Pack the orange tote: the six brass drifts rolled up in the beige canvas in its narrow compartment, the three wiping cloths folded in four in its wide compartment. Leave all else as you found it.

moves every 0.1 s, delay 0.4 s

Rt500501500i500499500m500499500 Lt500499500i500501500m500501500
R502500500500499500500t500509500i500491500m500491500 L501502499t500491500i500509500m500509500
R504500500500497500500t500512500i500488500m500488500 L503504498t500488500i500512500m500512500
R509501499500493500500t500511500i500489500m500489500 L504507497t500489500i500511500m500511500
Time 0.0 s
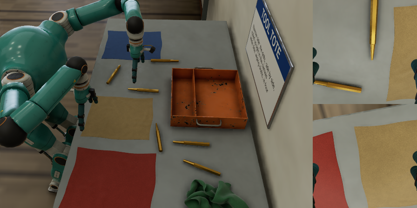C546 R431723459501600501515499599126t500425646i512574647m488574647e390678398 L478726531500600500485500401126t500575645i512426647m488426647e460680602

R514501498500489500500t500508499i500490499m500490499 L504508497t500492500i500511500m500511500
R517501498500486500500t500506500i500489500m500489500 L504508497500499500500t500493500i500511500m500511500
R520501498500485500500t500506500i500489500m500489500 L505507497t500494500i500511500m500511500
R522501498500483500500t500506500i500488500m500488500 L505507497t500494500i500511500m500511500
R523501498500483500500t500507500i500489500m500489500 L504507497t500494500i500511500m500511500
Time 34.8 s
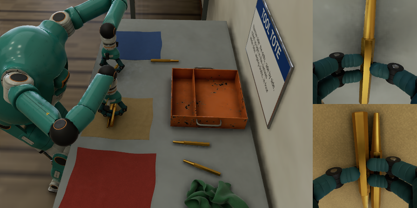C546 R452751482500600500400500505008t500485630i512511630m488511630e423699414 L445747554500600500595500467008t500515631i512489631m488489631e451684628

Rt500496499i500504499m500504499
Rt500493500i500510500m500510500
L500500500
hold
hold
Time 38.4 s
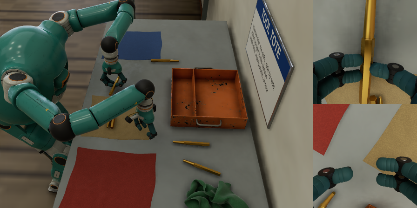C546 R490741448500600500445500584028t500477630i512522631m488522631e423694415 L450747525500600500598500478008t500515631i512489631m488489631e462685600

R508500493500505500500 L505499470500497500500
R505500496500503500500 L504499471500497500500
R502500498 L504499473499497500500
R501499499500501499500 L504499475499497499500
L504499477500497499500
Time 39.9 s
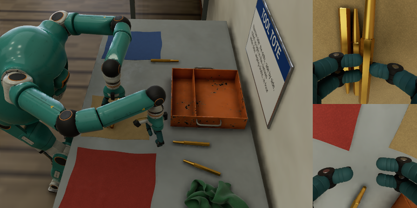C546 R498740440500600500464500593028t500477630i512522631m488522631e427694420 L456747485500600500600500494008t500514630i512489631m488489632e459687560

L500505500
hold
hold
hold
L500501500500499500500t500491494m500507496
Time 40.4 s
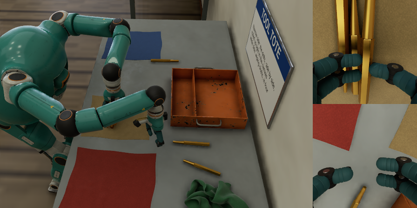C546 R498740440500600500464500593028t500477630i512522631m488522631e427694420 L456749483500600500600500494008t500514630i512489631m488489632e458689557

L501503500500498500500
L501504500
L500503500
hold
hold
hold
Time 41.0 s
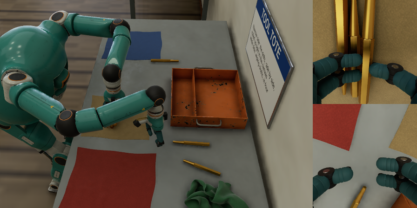C546 R498740440500600500464500593028t500477630i512522631m488522631e427694420 L456751483500600500600500496008t500514630i512489631m488489632e458690557

L500500500t500495497i500504497m500503498
Lt500500501i500501500m500501500
Lt500502500i500498500m500498500
Lt500503499i500497500m500497500
Lt500504499i500495500m500495500
Lt500509500i500490500m500490500
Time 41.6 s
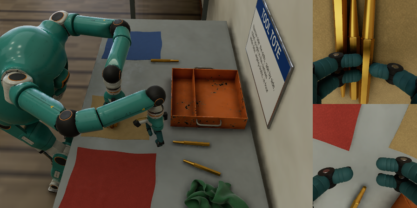C546 R498740440500600500464500593028t500477630i512522631m488522631e427694420 L456752483500600500600500496008t500514630i512489631m488489632e458690557

Lt500506500i500492499m500491499
Lm500494499
hold
hold
hold
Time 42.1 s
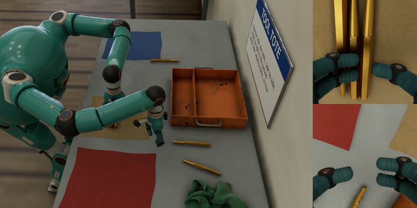C546 R498740440500600500464500593028t500477630i512522631m488522631e427694420 L456751483500600500600500496019t500519630i512483632m488484632e458690557

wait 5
L500495500
L500488500
L501481502500501500500
L503479506500503500500
L508482517500507500500
L513488527500511500500
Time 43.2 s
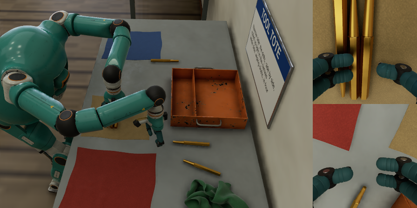C546 R498740440500600500464500593028t500477630i512522631m488522631e427694420 L456751483500600500600500496028t500523630i512478631m488478631e458690557

L517494535500514500500
L518497538500516500500e508497537
L518499540500517500500
L518499540500517500500
L519499540500516500500
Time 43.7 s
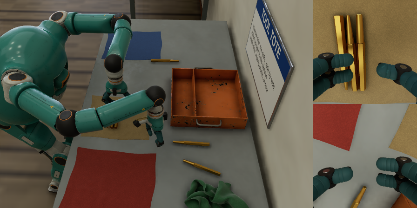C546 R498740440500600500464500593028t500477630i512522631m488522631e427694420 L460742489500600500599500486028t500523630i512478631m488478631e460685564

L519499540501516500500
L519500540501517500500
L518499539500517500500
L518499540500516500500
L519499540501516500500
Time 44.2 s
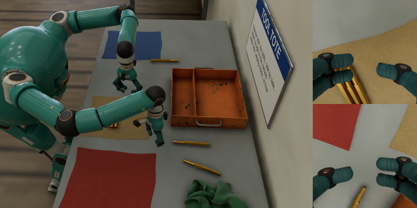C546 R498740440500600500464500593028t500477630i512522631m488522631e427694420 L469741510500600499590499457028t500523630i512478631m488478631e463686585

L519499540501517500500
L519499539500517500500
L519500539500517500500e490499530
L520500539500517500500
L521502537500517500500
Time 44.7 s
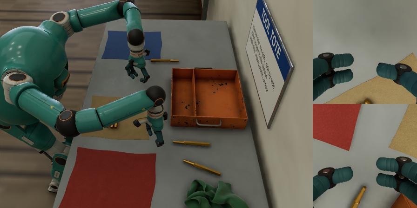C546 R498740440500600500464500593028t500477630i512522631m488522631e428694420 L479740532500600500573500432028t500523630i512478631m488478631e461687604

L522504535501516500500
L523504533501516499500
L523504532500517499500
L523504533500517500500
L524504533500517500500
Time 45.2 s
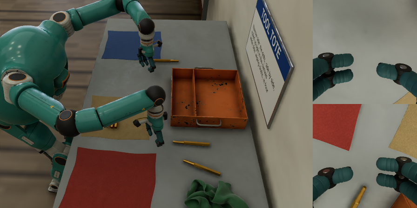C546 R498740440500600500464500593028t500477630i512522631m488522631e427694420 L490740553500600499548500412028t500523630i512478631m488478631e456688620

L523504531500516499500
L520505528500515499500
L517505523500512500500
L514507519501510500500
L510509514501507499500
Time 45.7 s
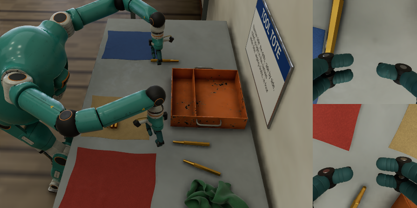C546 R498740440500600500464500593028t500477630i512522631m488522631e427694420 L502743571499600500519500402028t500523630i512478631m488478631e453690627

L506510509500504499500
L503509505500502500500
L501508501
L500505499
hold
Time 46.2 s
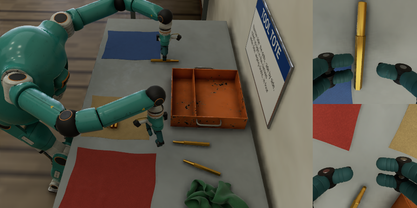C546 R498740440500600500464500593028t500477630i512522631m488522631e427694420 L510746582500600500499500400028t500523630i512478631m488478631e452693629

hold
L500504500
L500508500
L501511500
L501511500
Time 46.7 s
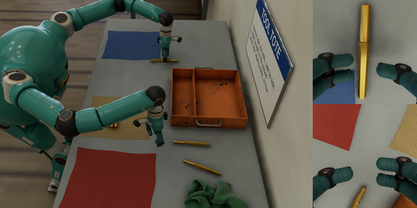C546 R498740440500600500464500593028t500477630i512522631m488522631e427694420 L511749584500600500497500400028t500523630i512478631m488478631e452694629

L501510500
L500508500
L500505501
hold
hold
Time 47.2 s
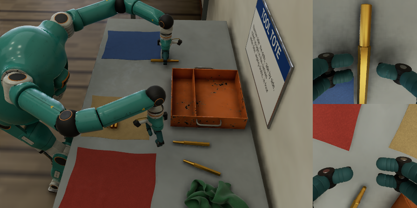C546 R498740440500600500464500593028t500477630i512522631m488522631e427694420 L511754584500600500497500400028t500523630i512478631m488478631e452696629

hold
Lt500494500i500505500m500505500
hold
Lt500495500i500505500m500505500
Lt500497500i500505500m500505500
Lt500498500i500505500m500505500
Lt500498500i500505500m500505500
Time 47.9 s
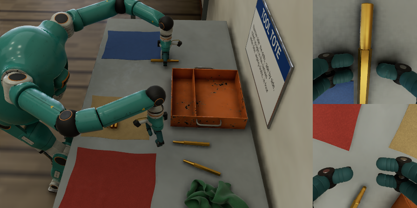C546 R498740440500600500464500593028t500477630i512522631m488522631e427694420 L512756584500600500497500400026t500522630i512479631m488479631e452697629

Lt500497500i500499500m500505500
Lt500499499i500501499m500501499
Lt500497497i500503498m500503498
Lt500494495i500506497m500505496
Lm500506496
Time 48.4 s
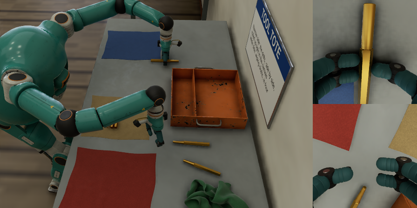C546 R498740440500600500464500593028t500477630i512522631m488522631e427694420 L512756584500600500497500400014t500517630i512486631m488485631e452697629

Lt500493497i500506498m500507497
Lt500494498
hold
Li500506497
hold
hold
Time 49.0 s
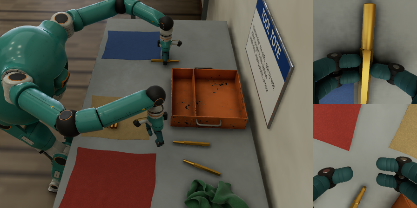C546 R498740440500600500464500593028t500477630i512522631m488522631e427694420 L512756584500600500497500400010t500515628i512487630m488487630e452697629

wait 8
L500500499
hold
L500499500
L500498500
L500498500
L500499500t500496499i500504499m500505498e500497500
Re500498501 L500498500e501496500
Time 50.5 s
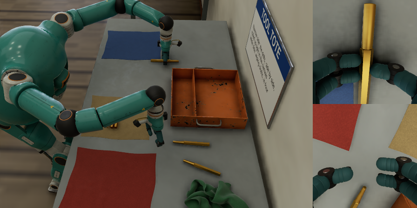C546 R498740440500600500464500593028t500477630i512522631m488522631e427694420 L511755584500600500497500400010t500515629i512487630m488487631e453697629

L500496500t500495498i500505499m500505498e500497500
L501495500t500494497i500505498m500506498e499496500
L500495500t500493496i500506497m500506497
L501492499
L499494500t500492495m500507496
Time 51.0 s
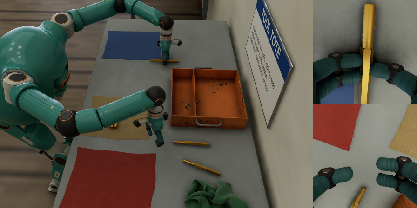C546 R498740440500600500464500593028t500477630i512522631m488522631e428694420 L511755584500600500497500400009t500514630i512489630m488489630e452696629

L500491500
L500490500
L500491500
L500492500
L500494501
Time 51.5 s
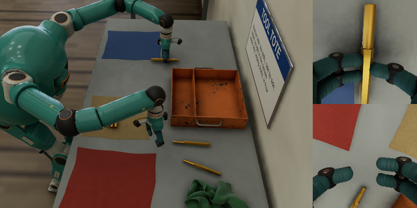C546 R498740440500600500464500593028t500477630i512522631m488522631e427693420 L512752584500600500497500400008t500514630i512489631m488489631e452694629

L500496500
L500498500
hold
hold
L498499498500499500500
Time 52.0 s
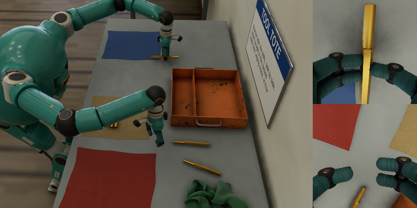C546 R498740440500600500464500593028t500477630i512522631m488522631e427693420 L512748584500600500497500400008t500514630i512489631m488489631e452693629

L496499496500498500500
L495499493500497500500
L494499491500495500500
L492499489500494500500
L490499488500493500500
L488499485500492500500
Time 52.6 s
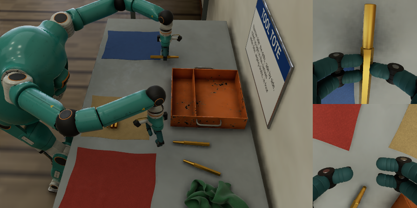C546 R498740440500600500464500593028t500477630i512522631m488522631e427693420 L511747583500600500498500400008t500514630i512489631m488489631e452692629

L487499483500491500500
L485498481500490501500
L483498479499489501500
L481499477499488500500
L480499475500487500500
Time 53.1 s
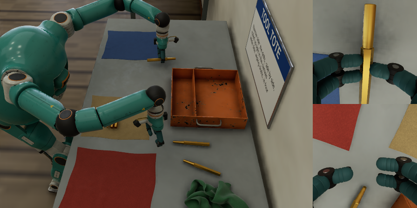C546 R498740440500600500464500593028t500477630i512522631m488522631e427693420 L507747578500600500508500400008t500514630i512489631m488489631e452692629

L480498474500486501500
L480498474500486501500
L479499474500486500500
L479499474500485500500
L480499473500486501500e507495485
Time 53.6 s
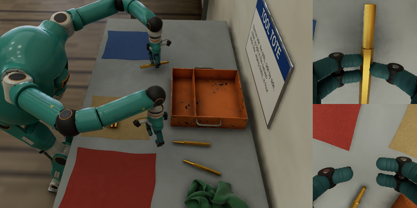C546 R498740440500600500464500593028t500477630i512522631m488522631e427693420 L497747565500600500531500405008t500514630i512489631m488489631e454692626

L482499473500486501500
L485499471500487500500
L487499469499487500500
L488500469499487500500
L489500469500487500500
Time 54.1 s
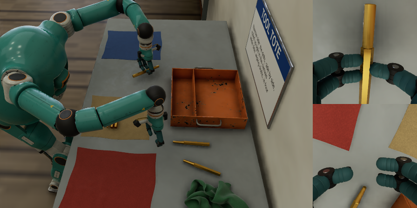C546 R498740440500600500464500593028t500477630i512522631m488522631e427694420 L486746551500600500555500416008t500514630i512489631m488489631e457691619

L489500469500488500500
L489499468500488500500
L489500469500488500500
L488500469500487500500
L488500469499487500500
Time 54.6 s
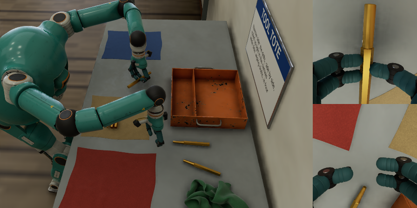C546 R498740440500600500464500593028t500477630i512522631m488522631e427694420 L480747537500600500572500430008t500514630i512489631m488489631e461690607

L489500469499488500500
L489500470500488500500
L489499471500489500500
L490499473500489500500
L491500475499490500500e497495476
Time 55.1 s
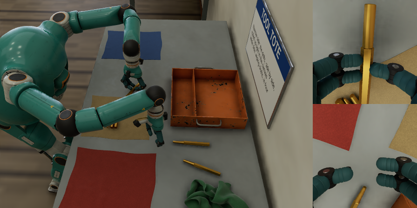C546 R498740440500600500464500593028t500477630i512522631m488522631e427694420 L473747518500600500587500451008t500514630i512489631m488489631e464690592

L491500476499490500500e497497477
L492500477500491500500e496497476
L492502479500492500500e496500477
L493496479499492499500e495496480
L492501482500492500500
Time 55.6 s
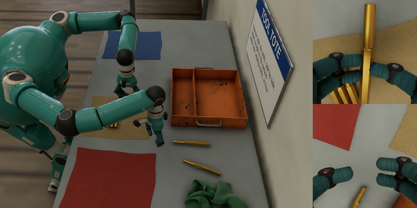C546 R498740440500600500464500593028t500477630i512522631m488522631e427693420 L468747504500600500595500469008t500514630i512489631m488489631e463689577

L494501484500493500500
L495500485499494500500
L495499487499495500500
L496501490500496500500
L497503492500497500500
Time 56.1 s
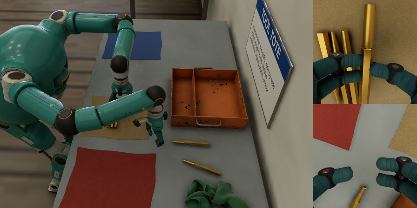C546 R498740440500600500464500593028t500477630i512522631m488522631e427693420 L463747491500600500599500486008t500514630i512489631m488489631e461689566

L498504495
L499505497500499500500
L499505499
L499504500
L500502500
